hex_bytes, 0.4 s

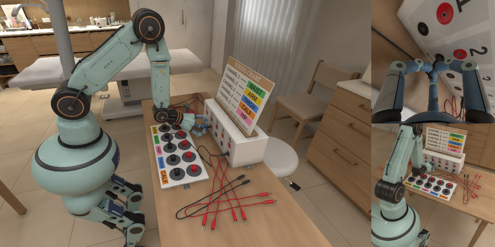R 87 571 777, 83 52 21, 47 -43 -77, 6, tips 0 -10 132, 12 7 132, -8 5 133. Base. Camera 612, -1 57 82, 100 2 0

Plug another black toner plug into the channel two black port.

82580882D800800800EF68008407BE7A67D37A38517DA791800800800
